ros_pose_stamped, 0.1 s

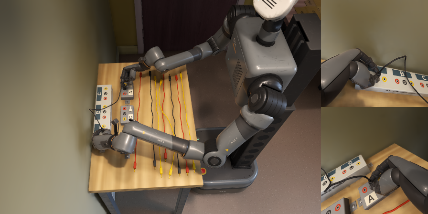R 596 -148 51, 37 67 -64, 73 -64 -24, 0, tips 14 36 123, 24 55 125, 6 45 63, -14 43 57. L 693 131 78, 7 -78 -63, -93 -28 24, 0, tips 16 -37 122, 24 -57 124, 6 -45 64, -14 -43 57. Base. Camera 480 724 1187, -4 -54 -84, -100 6 1
right_pose: {position: {x: 0.5963, y: -0.1481, z: 0.0514}, orientation: {x: -0.846, y: -0.327, z: -0.326, w: 0.269}}
right_gripper: {position: 0.0000}
right_thumb: {thumb_x: 0.0142, thumb_y: 0.0356, thumb_z: 0.1230}
right_index: {index_x: 0.0242, index_y: 0.0549, index_z: 0.1245}
right_middle: {middle_x: 0.0056, middle_y: 0.0449, middle_z: 0.0633}
right_ring: {ring_x: -0.0136, ring_y: 0.0429, ring_z: 0.0568}
left_pose: {position: {x: 0.6925, y: 0.1306, z: 0.0779}, orientation: {x: 0.752, y: -0.498, z: 0.271, w: 0.337}}
left_gripper: {position: 0.0000}
left_thumb: {thumb_x: 0.0158, thumb_y: -0.0370, thumb_z: 0.1224}
left_index: {index_x: 0.0244, index_y: -0.0569, index_z: 0.1237}
left_middle: {middle_x: 0.0056, middle_y: -0.0450, middle_z: 0.0636}
left_ring: {ring_x: -0.0136, ring_y: -0.0428, ring_z: 0.0566}
base: {forward: 0.0000, left: 0.0000, turn_left: 0.000}

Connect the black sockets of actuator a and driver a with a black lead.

right_pose: {position: {x: 0.5975, y: -0.1484, z: 0.0507}, orientation: {x: -0.846, y: -0.327, z: -0.325, w: 0.269}}
right_thumb: {thumb_x: 0.0224, thumb_y: 0.0675, thumb_z: 0.1080}
right_index: {index_x: 0.0221, index_y: 0.0263, index_z: 0.1083}
right_middle: {middle_x: 0.0056, middle_y: 0.0449, middle_z: 0.0632}
right_ring: {ring_x: -0.0135, ring_y: 0.0430, ring_z: 0.0569}
left_pose: {position: {x: 0.6902, y: 0.1293, z: 0.0666}, orientation: {x: 0.791, y: -0.437, z: 0.291, w: 0.314}}
left_thumb: {thumb_x: 0.0216, thumb_y: -0.0660, thumb_z: 0.1085}
left_index: {index_x: 0.0224, index_y: -0.0310, index_z: 0.1098}
left_middle: {middle_x: 0.0056, middle_y: -0.0450, middle_z: 0.0635}
left_ring: {ring_x: -0.0134, ring_y: -0.0424, ring_z: 0.0568}
